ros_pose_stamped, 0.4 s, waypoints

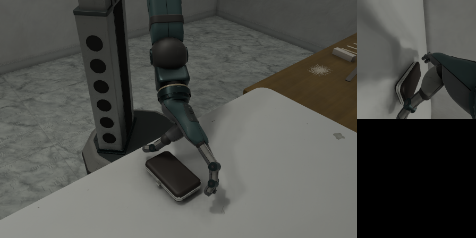R 245 -727 18, -34 -51 -79, 80 -59 4, 96, tips 15 -36 106, 21 130 107, 4 131 108. Camera 275 -1113 451, -5 79 -61, 100 8 3
pose: {position: {x: 0.2448, y: -0.7269, z: 0.0184}, orientation: {x: 0.848, y: 0.419, z: -0.281, w: 0.165}}
gripper: {position: 0.0960}
thumb: {thumb_x: 0.0150, thumb_y: -0.0361, thumb_z: 0.1064}
index: {index_x: 0.0209, index_y: 0.1299, index_z: 0.1066}
middle: {middle_x: 0.0037, middle_y: 0.1308, middle_z: 0.1084}

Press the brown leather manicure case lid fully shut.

pose: {position: {x: 0.2351, y: -0.7013, z: 0.1052}, orientation: {x: 0.895, y: 0.360, z: -0.219, w: 0.150}}
thumb: {thumb_x: 0.0149, thumb_y: -0.0363, thumb_z: 0.1063}
index: {index_x: 0.0210, index_y: 0.1297, index_z: 0.1067}
middle: {middle_x: 0.0038, middle_y: 0.1305, middle_z: 0.1088}
